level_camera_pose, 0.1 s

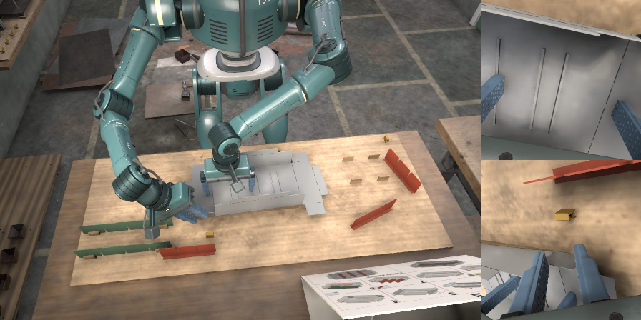R -125 757 400, 56 83 6, -82 56 -12, 27. L -49 785 496, 0 100 -1, -99 0 -11, 110. Base. Camera 833, -2 80 61, 100 2 0
R469689350556583506418556488027 L488696374500600499401500489110 B500500500

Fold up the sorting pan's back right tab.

R470689355556582508418557489026 L488702375499600500401499489110
